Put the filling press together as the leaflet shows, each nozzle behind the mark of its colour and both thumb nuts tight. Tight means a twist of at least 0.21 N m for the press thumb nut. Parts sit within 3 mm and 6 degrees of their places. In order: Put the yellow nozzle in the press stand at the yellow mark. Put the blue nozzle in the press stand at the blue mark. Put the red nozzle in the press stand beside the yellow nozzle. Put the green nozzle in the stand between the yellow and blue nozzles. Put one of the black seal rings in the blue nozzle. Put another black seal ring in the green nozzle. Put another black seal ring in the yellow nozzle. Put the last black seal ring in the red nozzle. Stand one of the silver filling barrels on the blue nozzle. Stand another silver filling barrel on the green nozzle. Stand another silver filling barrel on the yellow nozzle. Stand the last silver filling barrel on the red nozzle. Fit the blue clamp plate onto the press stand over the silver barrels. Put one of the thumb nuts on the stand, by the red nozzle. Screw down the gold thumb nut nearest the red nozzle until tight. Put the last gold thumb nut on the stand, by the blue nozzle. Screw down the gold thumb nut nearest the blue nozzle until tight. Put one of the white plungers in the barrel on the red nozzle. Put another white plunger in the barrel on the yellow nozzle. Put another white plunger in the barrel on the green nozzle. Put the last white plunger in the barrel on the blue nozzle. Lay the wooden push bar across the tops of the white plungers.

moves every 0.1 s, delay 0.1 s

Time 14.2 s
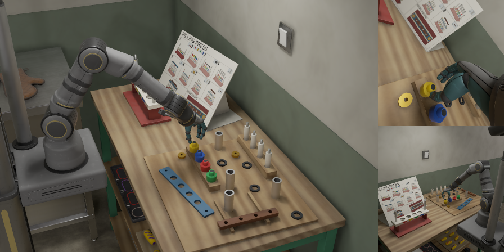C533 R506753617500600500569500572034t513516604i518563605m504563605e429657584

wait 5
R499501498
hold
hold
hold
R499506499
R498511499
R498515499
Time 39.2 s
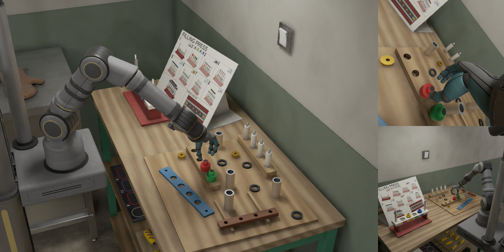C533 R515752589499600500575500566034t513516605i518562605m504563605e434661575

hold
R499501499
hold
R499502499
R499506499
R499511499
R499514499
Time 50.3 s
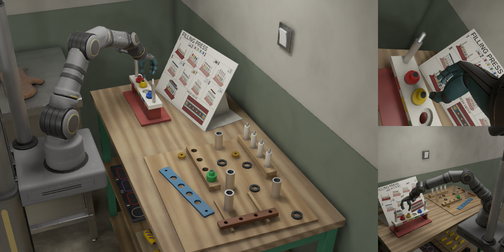C533 R461738716500600502567499574034t513516604i518563605m504562606e415666623

R551503454499506500500
R548503450499506500500
R544503447500506500500
R540504443500506500500
R536504441500506500500
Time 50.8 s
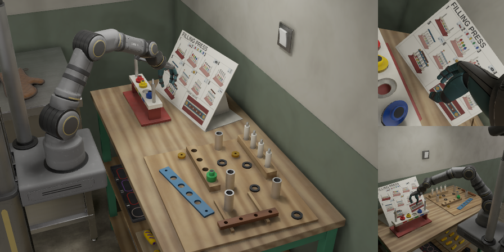C533 R481739695500600501573499568034t513516604i518563606m504562606e421662614

R533504438500506500500
R530503437500506500500
R528504435499506500500
R525504435499506500500
R524504434499506500500
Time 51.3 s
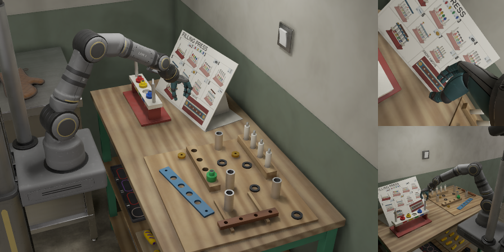C533 R494741669500600501579499562034t513516604i518563606m504562606e423657602

R522503434500506500500
R520504433500506500500
R519504432500505500500
R518504432500505501500
R518504431500506501500
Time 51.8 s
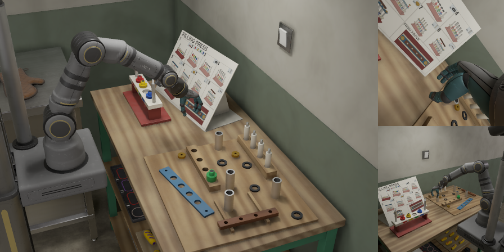C533 R503742641501600501584499555034t513516604i518563605m504562606e424655589

R517504431500506500500
R516504430499506500500
R515504431499506500500
R515504431500506500500
R515505431500506500500
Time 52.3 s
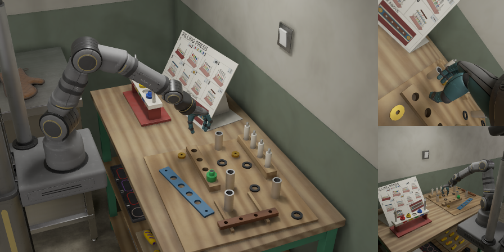C533 R511744613500600500588500547034t513516604i518563605m504562606e425655578

R516504431500506500500
R516504431500506500500
R515505434500506500500
R514508437500505500500
R511514447499505500500
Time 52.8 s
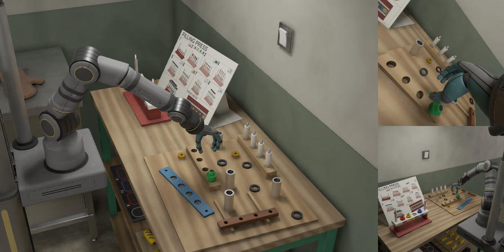C533 R518746585500600501592500540034t513516604i518563605m504562606e428659566

R508521461
R504521477500502500500
R502515489500501500500
hold
hold
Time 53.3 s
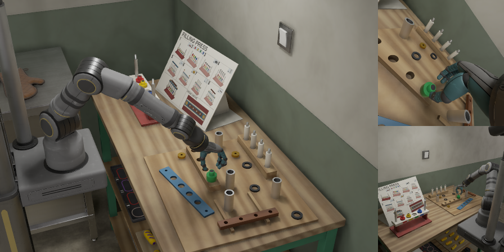C533 R520752575500600500593500537034t513516604i518563606m504562606e431663561

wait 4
R499501499
hold
hold
R499506499
R499512499
R499516499
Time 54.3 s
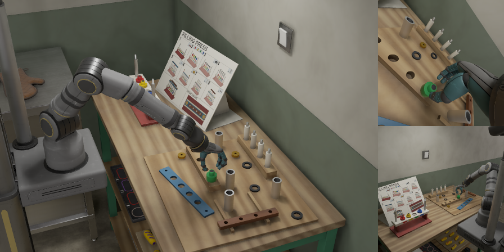C533 R520754575500600500593500537034t513516604i518563605m504562606e432663560

R499515499
R499510499
hold
hold
hold
